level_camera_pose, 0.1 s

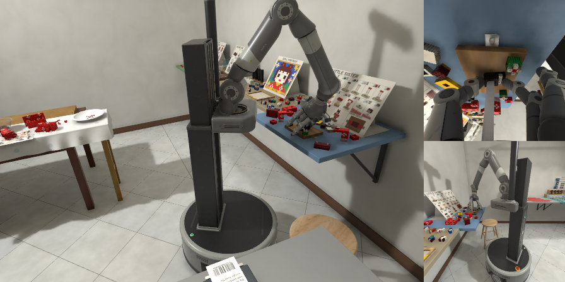R 465 600 1309, -18 89 42, -93 -1 -36, 36, tips 0 -33 176, 30 95 176, 0 27 176, -30 94 176. Base. Camera 1427, -3 45 89, 100 7 0
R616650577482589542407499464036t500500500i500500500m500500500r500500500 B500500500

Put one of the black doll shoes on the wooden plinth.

R616651577483589542407500464038t500498500m500501500
